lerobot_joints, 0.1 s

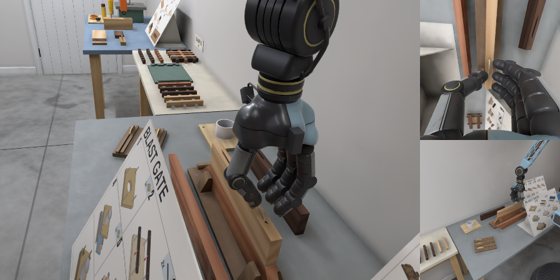R joints -6 31 15 119 -16 28 21, 608 185 973, 6 2 -100, 98 20 6, 8, tips 0 -16 176, 30 14 178, 0 15 178, -30 15 178. Torso joints 574. Camera 454 -214 1305, 12 86 -50, 99 -10 8
{"j1.pos": -6.1, "j2.pos": 31.1, "j3.pos": 15.0, "j4.pos": 119.0, "j5.pos": -15.8, "j6.pos": 28.1, "j7.pos": 21.1, "grip.pos": 5, "thumb_x.pos": 0.0, "thumb_y.pos": -16.2, "thumb_z.pos": 175.7, "index_x.pos": 30.3, "index_y.pos": 13.6, "index_z.pos": 177.8, "middle_x.pos": 0.0, "middle_y.pos": 14.8, "middle_z.pos": 178.0, "ring_x.pos": -30.3, "ring_y.pos": 15.3, "ring_z.pos": 177.7, "t1.pos": 574.1}

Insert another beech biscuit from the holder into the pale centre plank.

{"j1.pos": -6.1, "j2.pos": 31.1, "j3.pos": 15.0, "j4.pos": 119.0, "j5.pos": -15.8, "j6.pos": 28.2, "j7.pos": 21.1, "grip.pos": 8, "thumb_x.pos": 0.0, "thumb_y.pos": -19.4, "thumb_z.pos": 175.7, "index_x.pos": 30.3, "index_y.pos": 16.6, "index_z.pos": 178.1, "middle_x.pos": 0.0, "middle_y.pos": 17.0, "middle_z.pos": 177.9, "ring_x.pos": -30.3, "ring_y.pos": 16.8, "ring_z.pos": 178.0, "t1.pos": 574.0}
